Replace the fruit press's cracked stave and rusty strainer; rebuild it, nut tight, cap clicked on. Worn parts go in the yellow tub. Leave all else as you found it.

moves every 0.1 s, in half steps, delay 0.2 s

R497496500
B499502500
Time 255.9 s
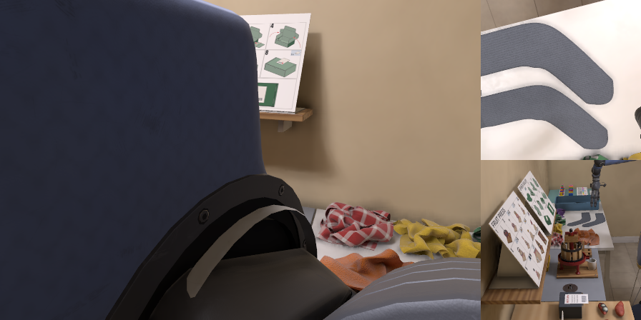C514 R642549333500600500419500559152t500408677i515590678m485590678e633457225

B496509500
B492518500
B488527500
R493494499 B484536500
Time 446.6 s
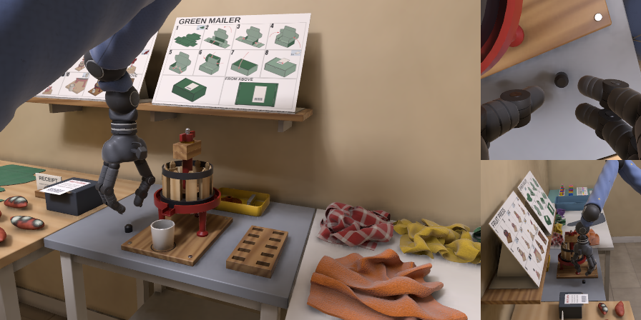C514 R431580442500600500433500426031t500472677i515526678m485526678e491439367

hold
R498500499
hold
R497498500
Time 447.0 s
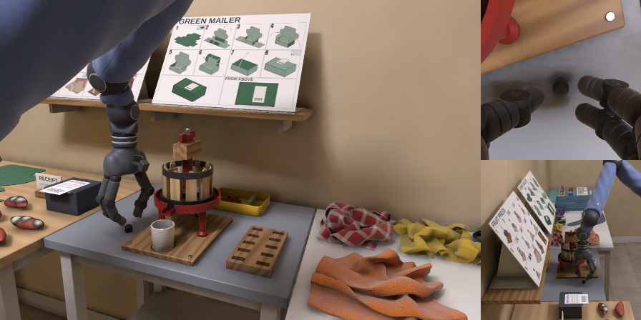C514 R430585442500600500435500424031t500472677i515526678m485526678e492442369

hold
hold
R499500502
hold
hold
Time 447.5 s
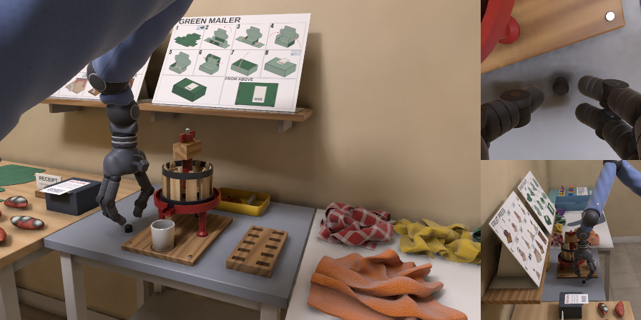C514 R430585442500600500435500424031t500472677i515526678m485526678e492442369

hold
R497510503
R501522506
R499528504
R499524502
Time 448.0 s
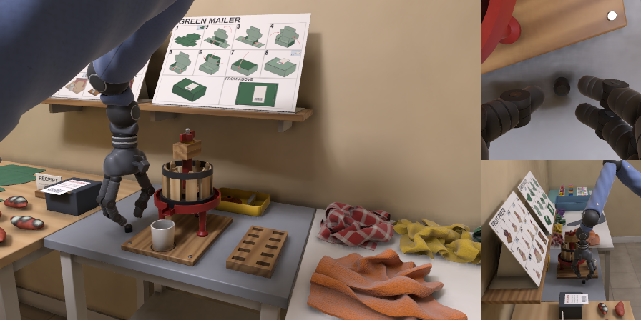C514 R430586443500600500435500424031t500472677i515526678m485526678e492443371

R498518499
R498514499
hold
R497502500
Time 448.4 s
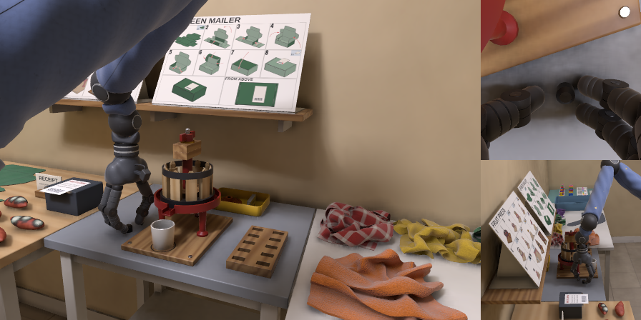C514 R431592443500600500435500424031t500472677i515526678m485526678e493446373

hold
Rt500505500i500495500m500495500
hold
Rt500506500i500495500m500495500
Rt500506500i500495500m500495500
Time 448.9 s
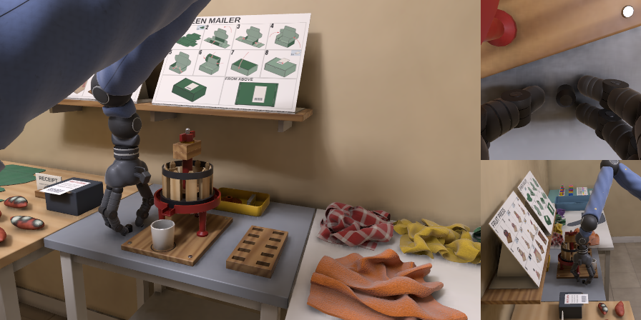C514 R431592443500600500435500424027t500474677i515524678m485524678e493447373

R497500497t500506500i500495500m500495500
Rt500506500i500495500m500495500
Rt500506500i500495500m500495500
Rt500502500i500499500m500498500
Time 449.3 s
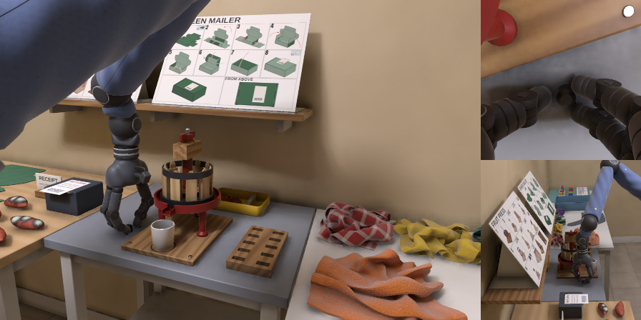C514 R431592443500600500435500424017t500480677i515519678m485519678e493447373

Rt500504498i500498499m500498499
Rt500507497i500496498m500496498
Rt500509496i500494497m500494497
hold
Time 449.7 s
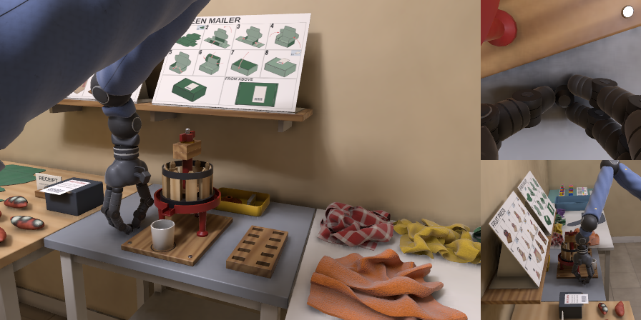C514 R431592443500600500435500424010t500483677i515516678m485516678e493447373

Ri500494498m500494498
hold
hold
hold
hold
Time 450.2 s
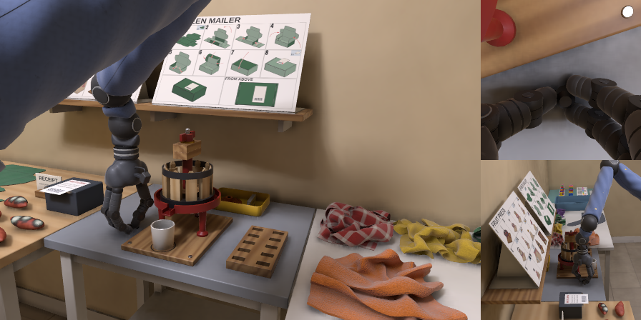C514 R431592443500600500435500424008t500485676i515515677m485515678e493447373

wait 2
R498478499
R498456499500502500500e492476481
R500438500501512498500
R500430503500524497500
R503420505500534497500
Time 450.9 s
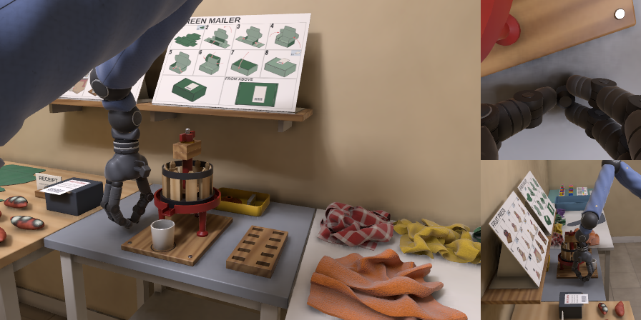C514 R431585443500600500432500427008t500485676i515515677m485515678e492442369

R508414506500538497500e493464468
R513412506500538497500e492464465
R518412507500538497500e495468465
R526416503500538497500e502474463
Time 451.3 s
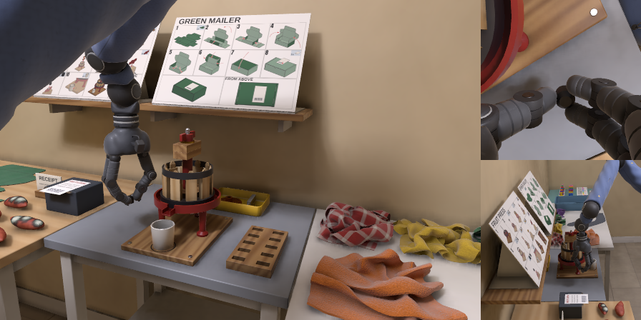C514 R433568444502600501416502446008t500485676i515515677m485515678e491435362

R530418501498538499500e503476461
R533422501500536500500e505478463
R537422502500536500500e506480464
R540424502500538500500e505480465
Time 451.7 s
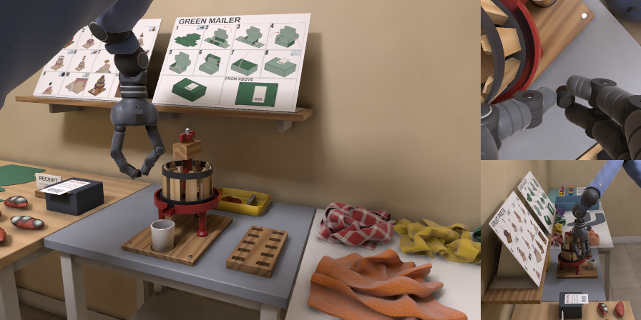C514 R440551445502600500404502471008t500485676i515515677m485515678e492429353

R544426500500538500500
R542426499500538500500
R542426499500538500500
R547430500498538499500
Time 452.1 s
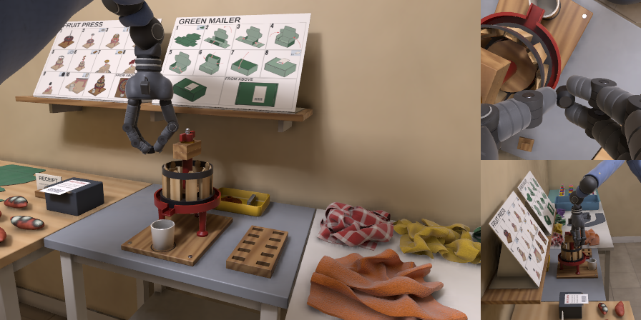C514 R449535445501600500400501498008t500485676i515515677m485515678e494425345

R553436502498538499500e495486478
R559444504500536500500e498488480
R560452505500534500500
R553472505500528500500
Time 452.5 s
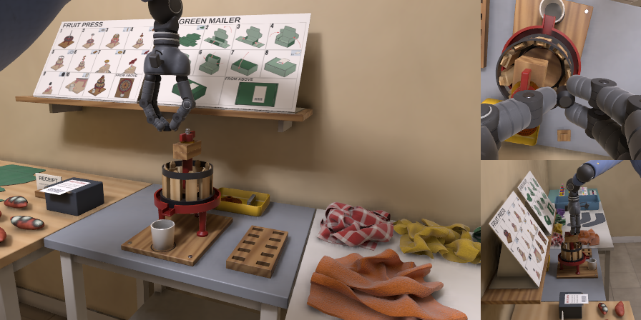C514 R460522445500600500403500526008t500485676i515515677m485515678e494422339

R537490505500522500500
R517510504
R503520503498504499500
R496516499
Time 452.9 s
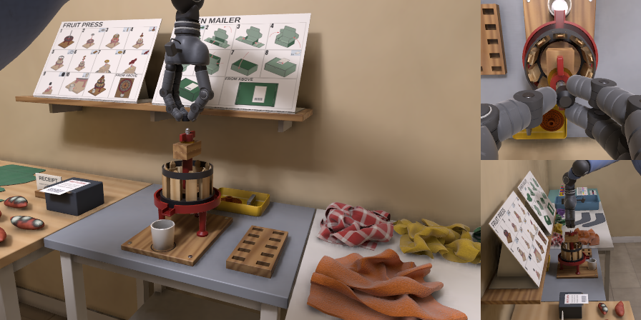C514 R469519446499600500409499541008t500485676i515515677m485515678e497423338

hold
R497498497501500498500
hold
R497498500
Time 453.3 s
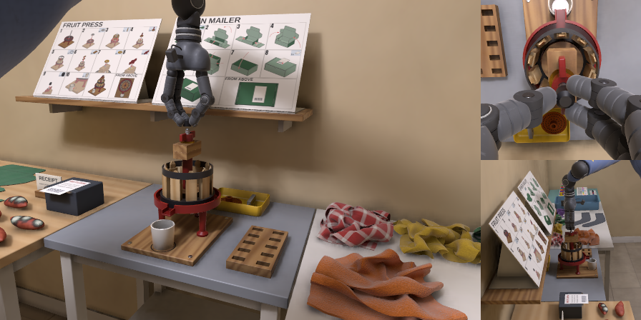C514 R469522446500600500409500541008t500485676i515515677m485515678e497424338

hold
hold
hold
R497496500
hold
